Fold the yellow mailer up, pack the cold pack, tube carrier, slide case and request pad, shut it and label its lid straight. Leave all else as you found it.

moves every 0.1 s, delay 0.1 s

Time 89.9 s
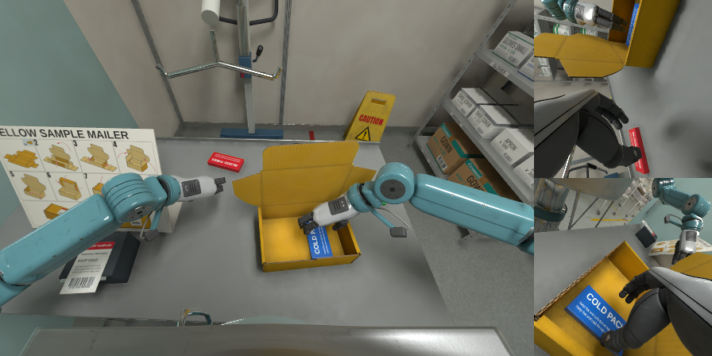C552 R536629311499600509400500491062t515508624i521585625m505586625e618570270 L457623341482581556406503465053t515487624i521419625m504419625e392592261 E500552

R537477498495500513500 L504510547488473489500t500506500
R550489498494502519500 L505511548488473489500
R555496498495505524500 L504511549488473489500
R557501497498509526500 L503511548488474489500
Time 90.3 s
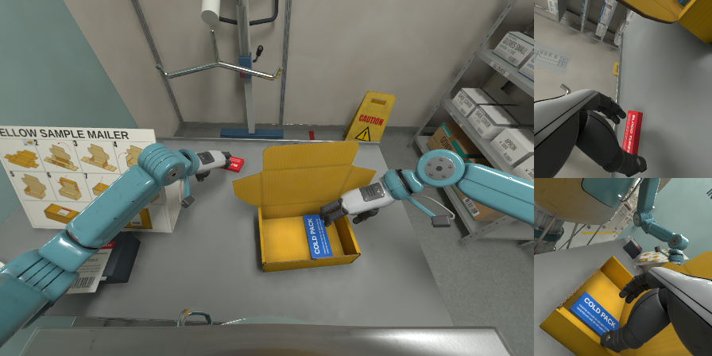C552 R551620310478598502403479494063t515508624i521585625m505586625e628563256 L458628360480593532428508431069t515496624i521411625m504411625e410597275 E500552

R553502496501511524500 L502510548488474489500
R535502497502508515500 L503511547488474488500
R514502499 L503511545489475489500
L501507529493484493500
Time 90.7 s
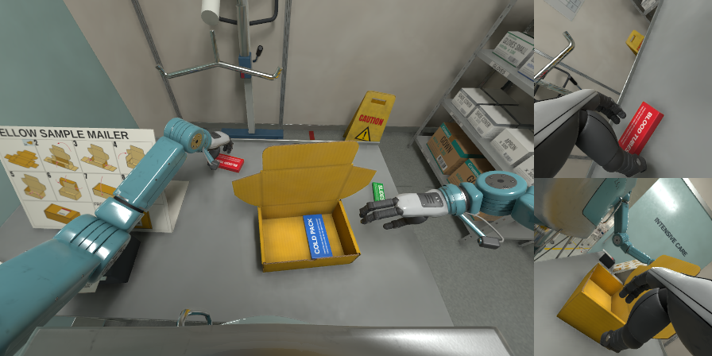C552 R567620309453588507412452504063t515508624i521585625m505586625e631559247 L460633379489599508459502409069t515496624i521411625m504411625e428589290 E500552

L500502511
hold
hold
hold
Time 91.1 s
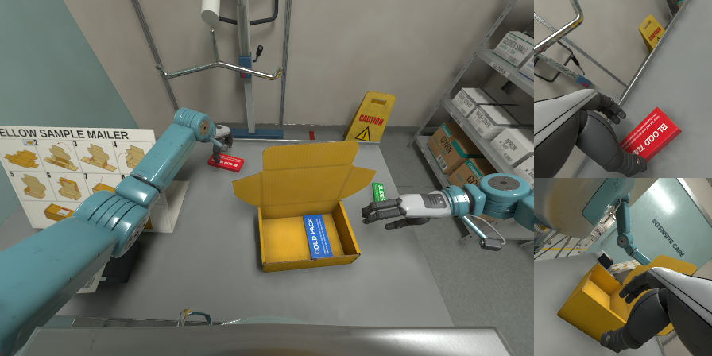C552 R568620309453588507412452504063t515508624i521585625m505586625e631559247 L461634384492600503468500405069t515496624i521411625m504411625e431587293 E500552

L500501501500499500500
L500501500t500497500i500503500m500502500
L501508500t500495500m500501500
L501518501t500497500m500502500
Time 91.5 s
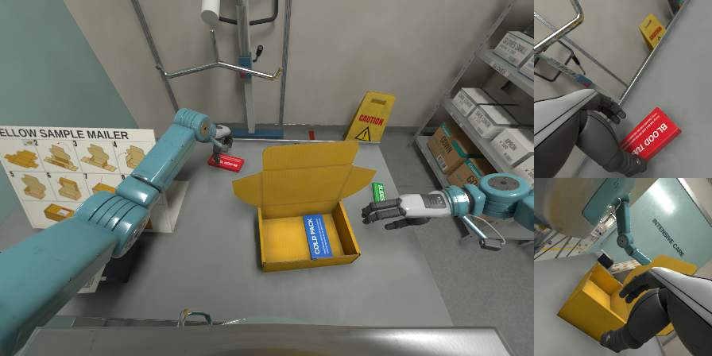C552 R567620309453588507412453504063t515508624i521585625m505586625e631559247 L461634384492600503469500405067t515494624i521413625m504412625e432587292 E500552

L501523501m500502500
L501521501
L501517500
L500512500
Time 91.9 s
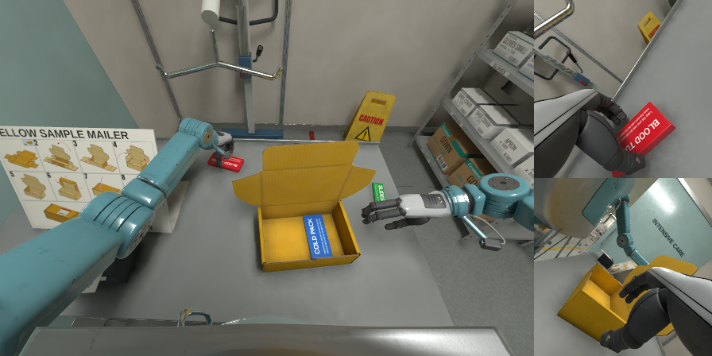C552 R567620309453588507412453504063t515508624i521585625m505586625e631559247 L461643384492600503469500405063t515492624i521414625m504414625e434587293 E500552

L499507500
hold
hold
Lt500498500i500503500m500502500
